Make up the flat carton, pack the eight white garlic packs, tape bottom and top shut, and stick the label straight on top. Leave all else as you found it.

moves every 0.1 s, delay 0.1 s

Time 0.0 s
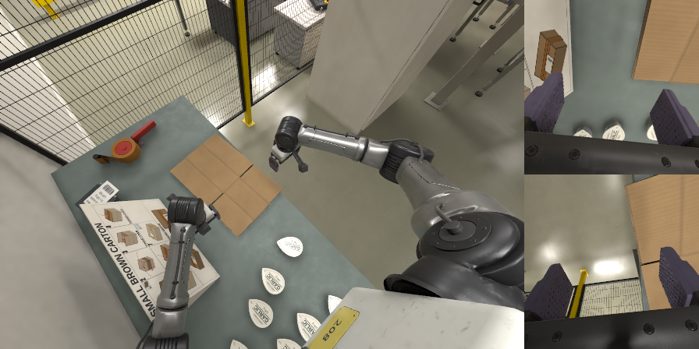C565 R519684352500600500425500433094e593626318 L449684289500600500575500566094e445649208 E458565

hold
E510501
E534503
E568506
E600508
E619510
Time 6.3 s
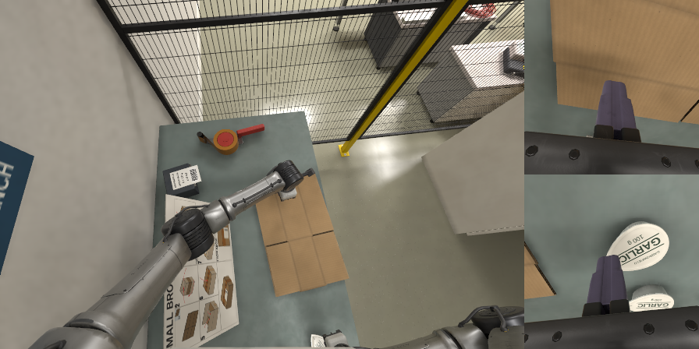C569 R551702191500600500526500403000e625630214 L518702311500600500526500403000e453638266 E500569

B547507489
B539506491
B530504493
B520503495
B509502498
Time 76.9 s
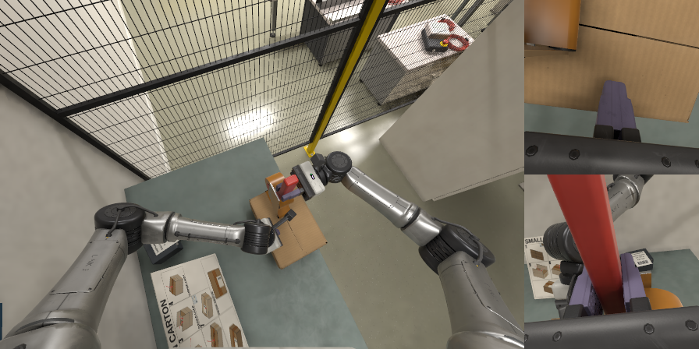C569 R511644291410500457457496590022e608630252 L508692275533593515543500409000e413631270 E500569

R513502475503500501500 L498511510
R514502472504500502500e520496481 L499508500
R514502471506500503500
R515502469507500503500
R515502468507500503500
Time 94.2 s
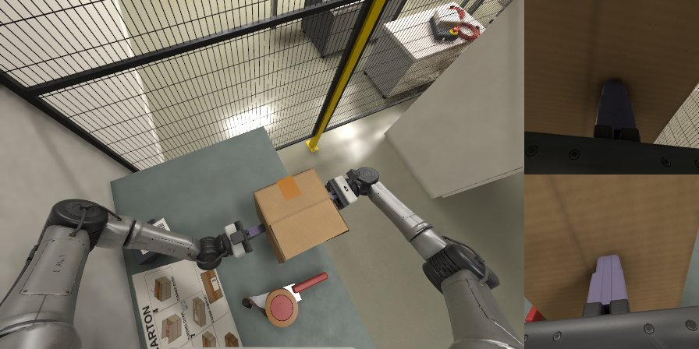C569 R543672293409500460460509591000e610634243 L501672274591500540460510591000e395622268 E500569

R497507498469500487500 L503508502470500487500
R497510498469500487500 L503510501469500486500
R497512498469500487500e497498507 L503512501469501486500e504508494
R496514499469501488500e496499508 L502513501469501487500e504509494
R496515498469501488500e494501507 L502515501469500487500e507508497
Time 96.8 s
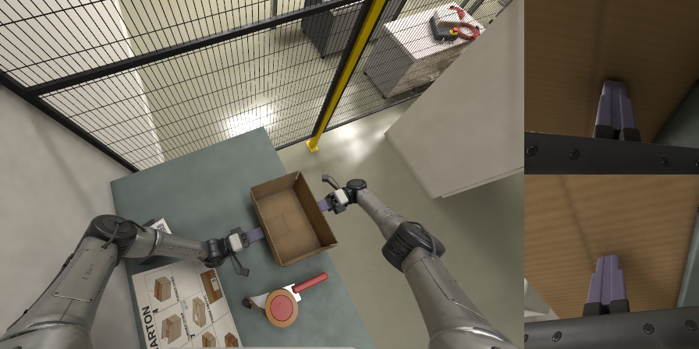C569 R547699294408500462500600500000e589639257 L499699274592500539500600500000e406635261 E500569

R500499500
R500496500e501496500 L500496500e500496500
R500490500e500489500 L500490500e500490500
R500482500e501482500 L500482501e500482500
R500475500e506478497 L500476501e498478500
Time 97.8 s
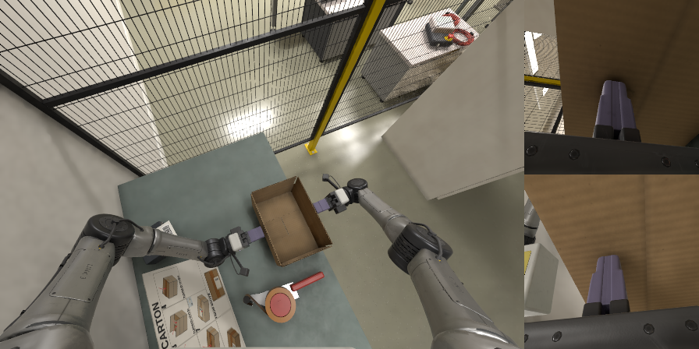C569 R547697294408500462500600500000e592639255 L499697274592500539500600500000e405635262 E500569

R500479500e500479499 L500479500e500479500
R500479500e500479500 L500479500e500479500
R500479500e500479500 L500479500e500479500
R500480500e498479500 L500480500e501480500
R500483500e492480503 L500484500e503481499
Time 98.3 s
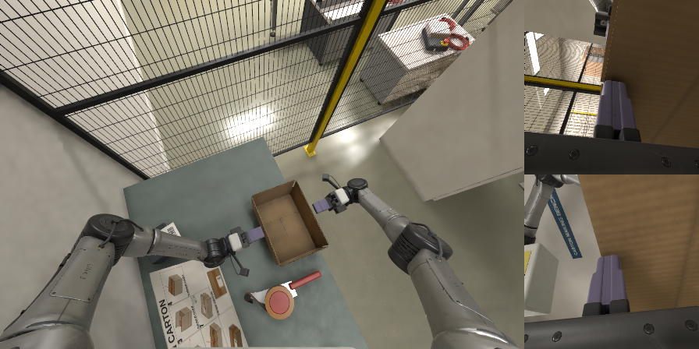C569 R547697294408500462500600500000e592639255 L499697274592500539500600500000e405635262 E500569

R500490500e489485505 L500490500e504487498
Le503495499
hold
hold
hold
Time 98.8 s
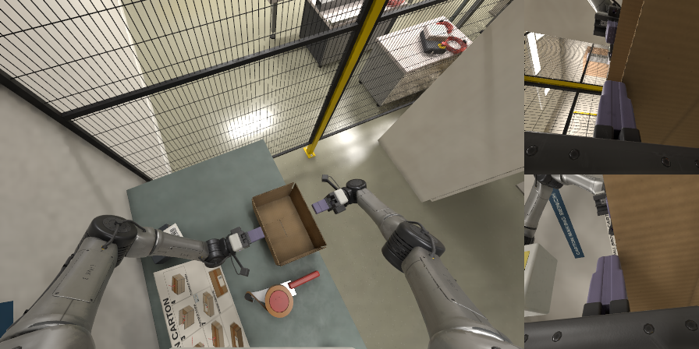C569 R547699294408500461500600500000e589639257 L499699274592500539500600500000e406635261 E500569

L500500500
R503495500502500501540 L499495498502500501500
R508487502507500503540 L496486496506500503500
R520477497513497505540 L498484485502498504500
R532469488519493507540 L505493466491494504500
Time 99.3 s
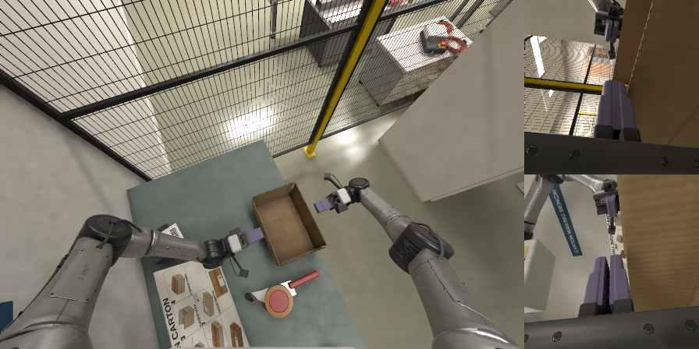C569 R549695295408500461497600506007e593638255 L498695273592501539497600505000e404634261 E500569

R543468474521489507540 L515506448479492503500
R547474461519486505540 L520516442471491501500e506524467
R546482453516482502540 L520521442468489501500e512525466
R544491448514480498540 L519521440467489502500e513525463
R542498444512478494537 L516519437467489503500e511522462
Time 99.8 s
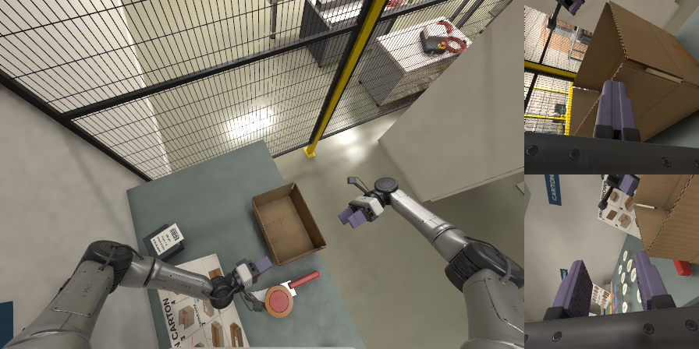C569 R571682277420509441484592536052e617627244 L506701246584524548496592462000e402642247 E500569

R539504441510477490500 L513515436467489505500e511519463
R536508440508475488500 L511512435467489506500e511516464
R533512438507474488500 L508509433467489507500e512514465
R528515437505472488500 L505505434468489509500e511512466
R524518436503470488500 L503500435469489510500e510510467
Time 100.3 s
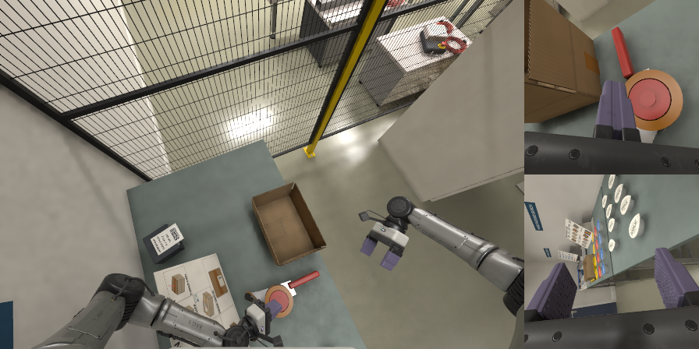C569 R589685247454532417483588544085e633615232 L512708212571558539501555416000e408652228 E500569

R518520436502469489500 L500493455474488508500e507506475
R515522437501468489500 L498486488483488505500
R508523439502467492500 L499478517493490501500
R499523442503465497500 L502473530501494496500
R490521445504464503500 L503473511501498495500
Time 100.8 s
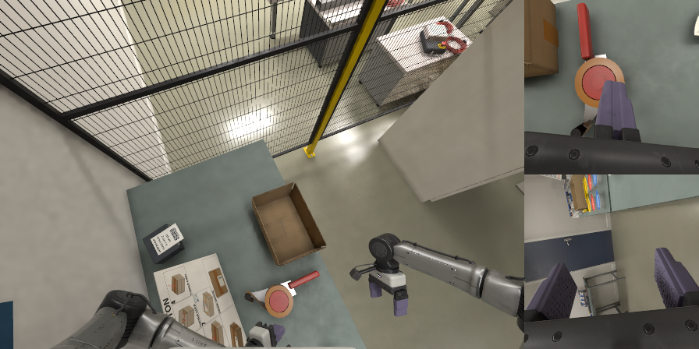C569 R597696214511539409475590536085e635615225 L512701202559575530515526405000e410654218 E500569

R481519452505465509500 L504477474494502497500e501502492
R475516460507467513500 L506480442488505499500e508505480
R470513467509469517500 L507482433486506500500e511506474
R465509476511471521500e485517497 L506483433486507501500e511505472
R461505483513474524500e488514498 L505482434485507500500e512504471
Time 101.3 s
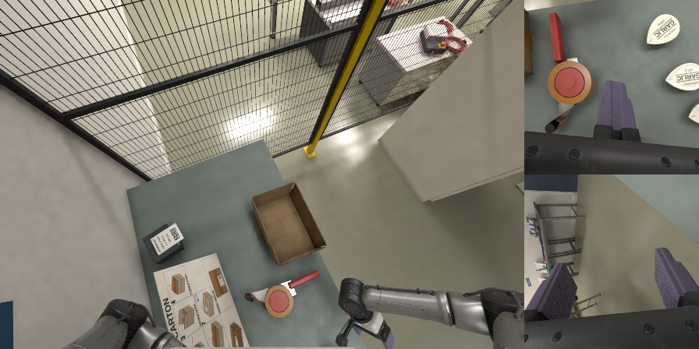C569 R583705191551560438435574519085e625628221 L515689180563577512509508401000e412655210 E500569

R459500491515477526500e491510497 L505482433485506500500e512503470
R457497496516480527500e494506496 L505483434486506500500e513502469
R456495499516482528500e496505497 L506482434486507500500e515501469
R455494500516482529500 L505482434485507500500e515500469
R460493500514483526500 L505482433485506500500e515498468
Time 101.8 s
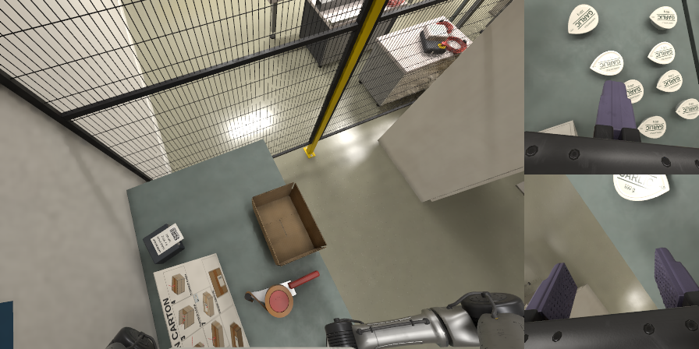C569 R563704189532591473406535506085e622632220 L517680148563577488499485401000e418656197 E500569

R468494500511487521500 L505482434485506501500e516496467
R480496501507492514500 L505481435486507501500e516495468
R491499500 L505482436486507500500e516494469
R498500500501499501500 L503484444488505500500e511493471
L502488460491504500500e503491473
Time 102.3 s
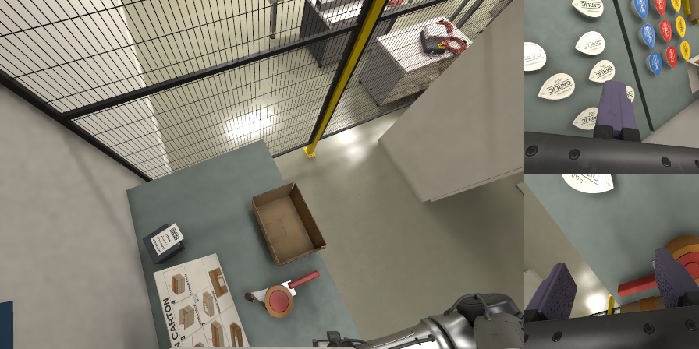C569 R551702189510599490401509493085e621634219 L520670112559570460488459410000e427653177 E500569

L501493477494503500500e498492480
L500498490
L500500498
hold
hold
hold
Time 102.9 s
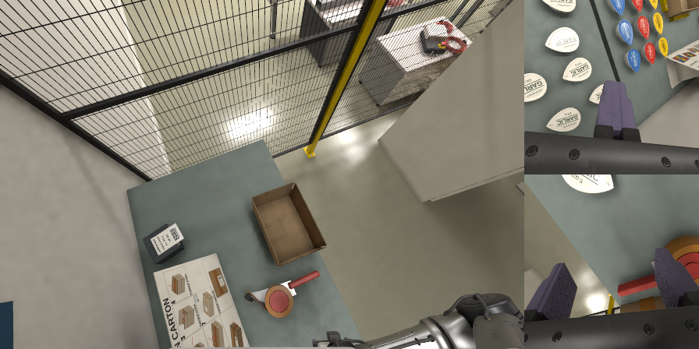C569 R551702189510599490401509493085e621634219 L520668106558568455486454412000e427651171 E500569

hold
R501500501
hold
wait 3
R501501500 B497498505
B492496515
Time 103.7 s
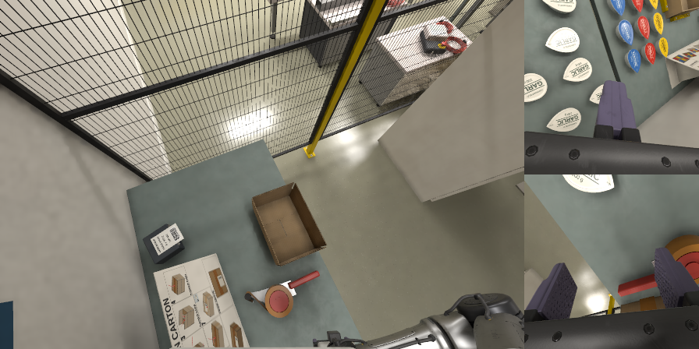C569 R551702189510599490401509493085e621633219 L520669106558568455486455412000e427651171 E500569

R501500499 B486494527
B480492538
B474490547
B467489556
B462488565
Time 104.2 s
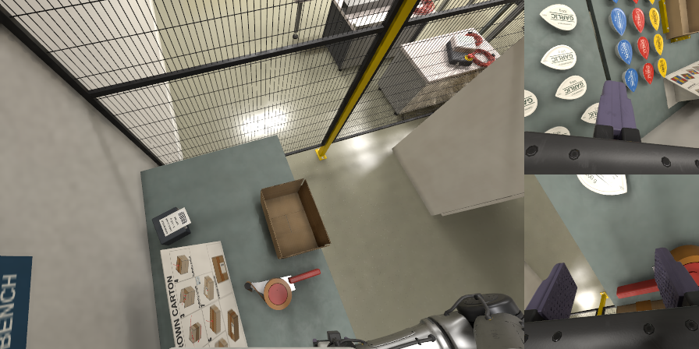C569 R551702189510599490401509493085e621633218 L520669106558568455486454412000e426651174 E500569

B457488572
B453490576
L500500500 B450493580
B448495582
B447498583
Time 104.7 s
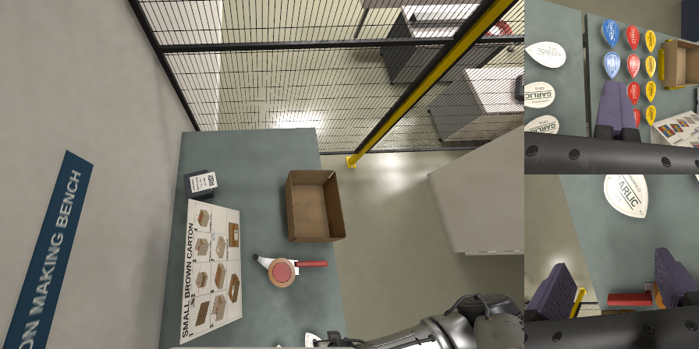C569 R551702189510599490401509493085e621633219 L520669106558568455486454412000e427651171 E500569

B448501582
B450504580
B454506576
B458508570
B463510563
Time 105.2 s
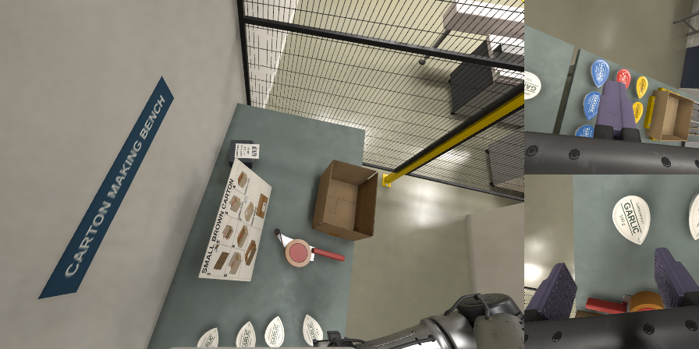C569 R551702189510599490401509493085e622633218 L520668106558568455486454412000e427651175 E500569

B468510554
B474509545
B480508536
R500500501 B487506525
B493503514
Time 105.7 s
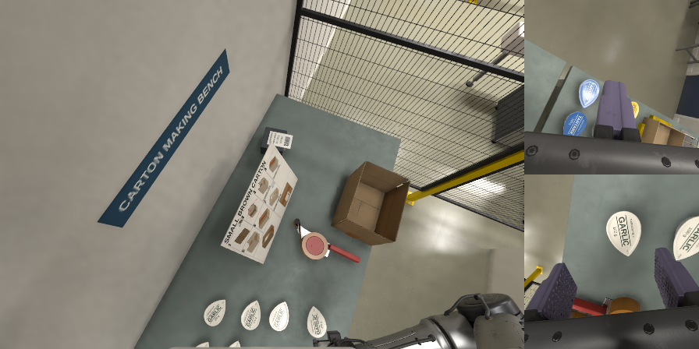C569 R551702189510599490401509493085e622633219 L520668106558568455486454412000e427651173 E500569

hold
hold
hold
hold
hold
R500502500 L500502500
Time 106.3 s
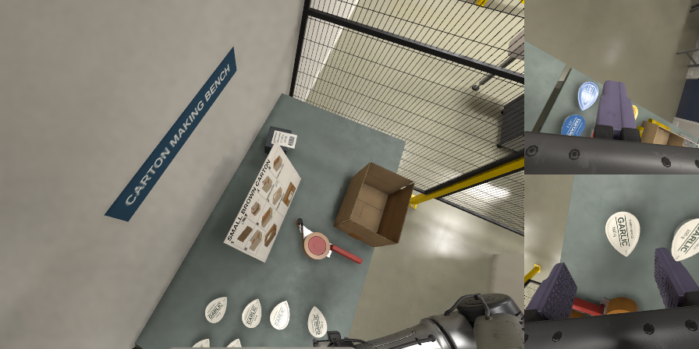C569 R551702189510599490401509493085e621633219 L520668106558568455486454412000e427651171 E500569

R500508500e500508500 L500508500e500508500
R500516500e500517500 L500516500e500517500
R500523500e500523500 L500523500e500523500
R500527500e499524500 L500527500e500523501
R500526500e499523500 L500527500e500522501
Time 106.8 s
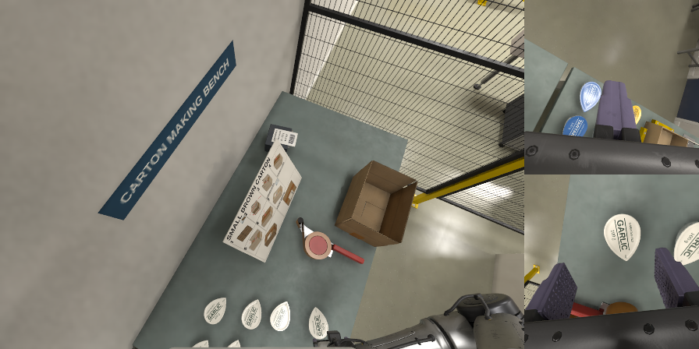C569 R551702189510599490401509493085e621633219 L520669106558568455486454412000e427651171 E500569

R500524500e499522500 L500524500e500522501
R500521500e500521500 L500521500e500521500
R500520500e500521500 L500520500e500521500
R500520500e500521500 L500520500e500521499
R500518500e501521500 L500517500e500521499
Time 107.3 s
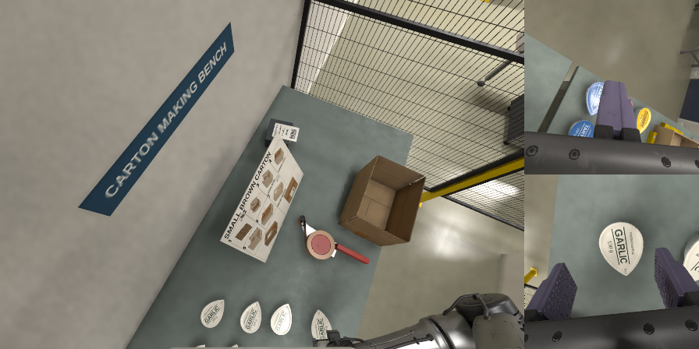C569 R551703189510599490401509493085e621634219 L520670106558568455486454412000e427652172 E500569

R500512500e502518500 L500512500e500518498
hold
hold
hold
hold
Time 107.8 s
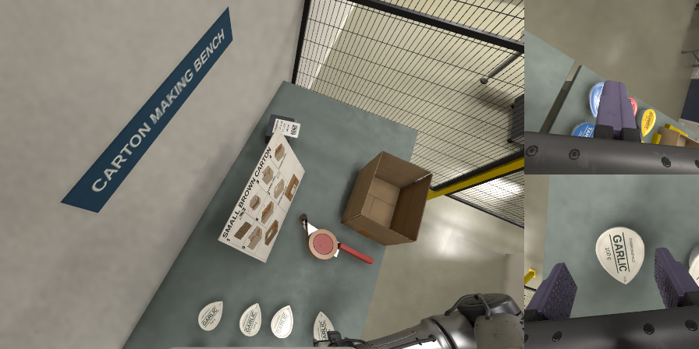C569 R551701189510599490401509493085e621633219 L520668106558568455486454412000e427651171 E500569

hold
R499510502502500502505
R498520505504499505500
R498529508506499506500
R498532509507499507500
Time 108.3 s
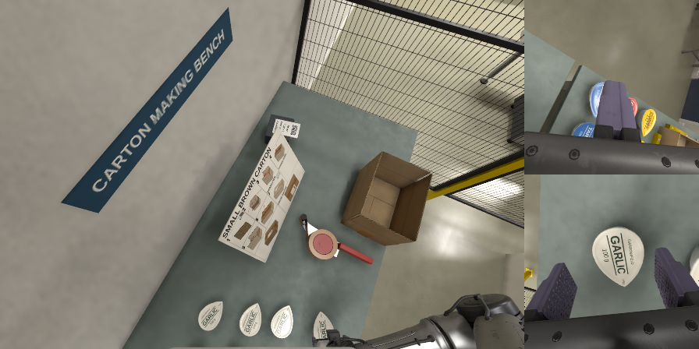C569 R551707191506600494400505492090e621634218 L520668106558568455486454412000e427651171 E500569

R498531506505500505500e494505500
R499528503503500503500e492507502
R499523502
R500518501
R500510500
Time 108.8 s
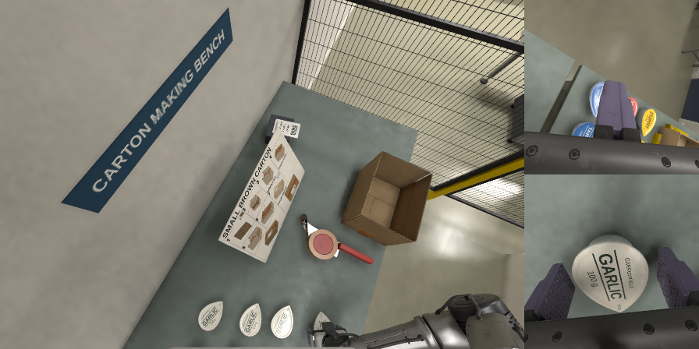C569 R550721193500600500400500492090e618636218 L520668106558568455486454412000e427651171 E500569

hold
R501500500
R501500500
R500500500500500500471
R500500500
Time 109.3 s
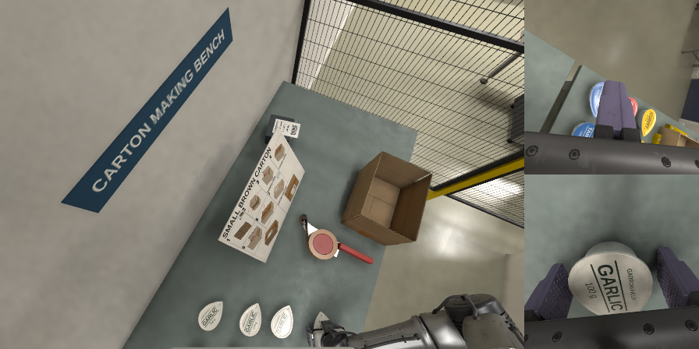C569 R550723193500600500400500492090e617637218 L520668106558568455486454412000e427651171 E500569

hold
hold
hold
hold
hold
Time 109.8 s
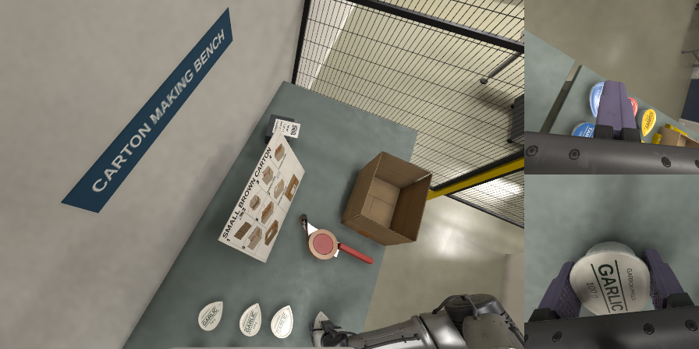C569 R550723193500600500400500492063e617637218 L520668106558568455486454412000e427651171 E500569

R500501500
R500499500
R500491500
R501480501
R504463506500501500500e515485504
R508451514500502500500e522477508
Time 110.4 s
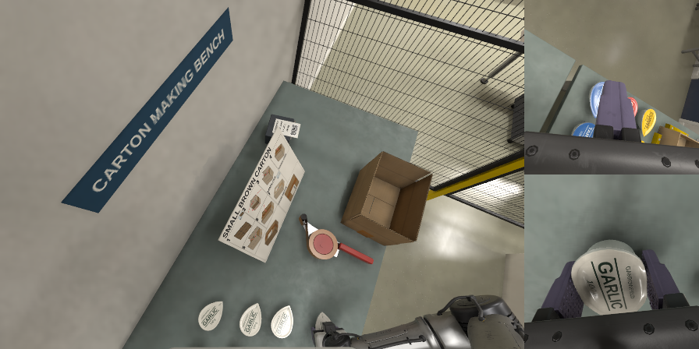C569 R551717193500600500400500492062e619636218 L520668106558568455486454412000e427651171 E500569

R516452528500504500500e528468511
R524460539500505500500e531461513
R529467547500506500500e531456513
R530471550500507500500e529454511
R530472549500507500500e525453508
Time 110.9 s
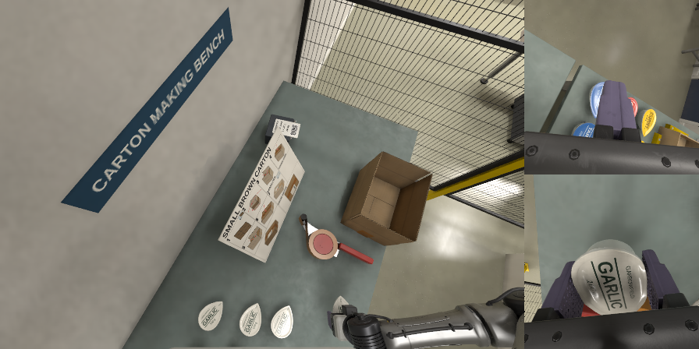C569 R561696211500600500400500501062e633618224 L520668106558568455486454412000e427651171 E500569

R530472550500507500500
R530473550500507500500
R530473550500507500500
R530473550501507500500
R530474550501507500500
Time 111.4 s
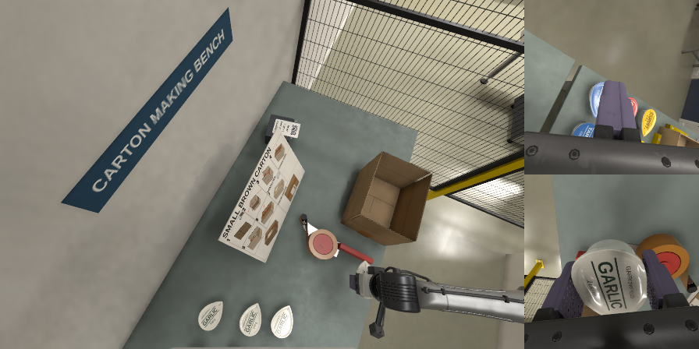C569 R578680239500600500401500515062e646590224 L520668106558568455486454412000e427651171 E500569

R531477551500507500500
R531479552500507500500
R532483554500507499500
R532487554500507499500
R532492554500507500500
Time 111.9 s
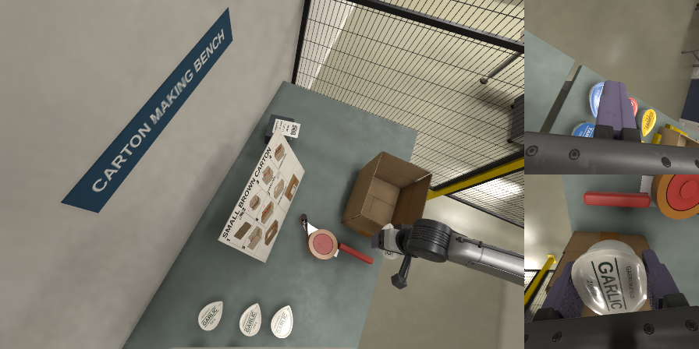C569 R593671263500600500403500526062e648581223 L520668106558568455486454412000e427651171 E500569

R533495554500508500500
R533497555500508500500e496500519
R533498556501507500500e494504522
R533498556501507500500e493505523
R532502552500508499500
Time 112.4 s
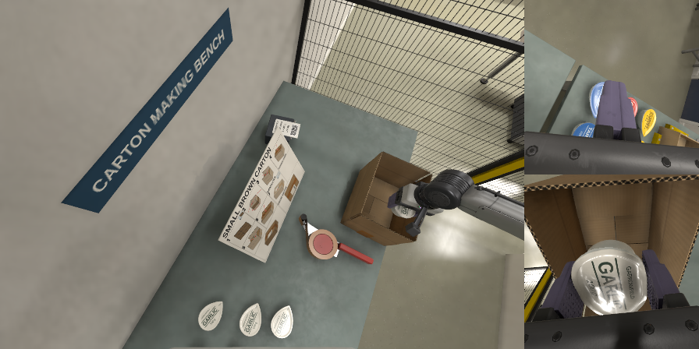C569 R610669292499600500408499539062e647581230 L520669106558568455486455412000e427651171 E500569

R527516545500506499500
R521535534500505499500
R511552518
R505560505
R507559495
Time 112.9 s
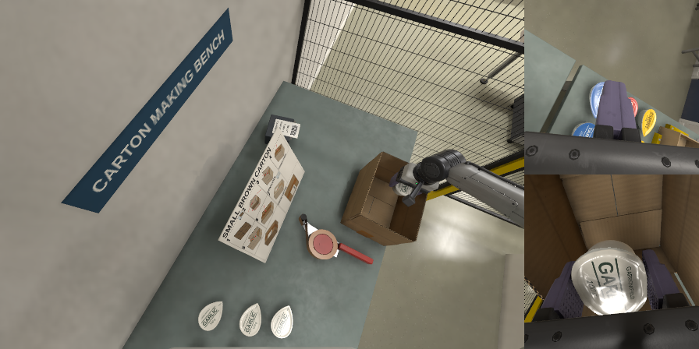C569 R621684310500600499412500547062e640590244 L520669106558568455486455412000e427651171 E500569

R513554492
R513549493e485525508
R508546495e482526510
R503543498501500500500e480527510
R501539498
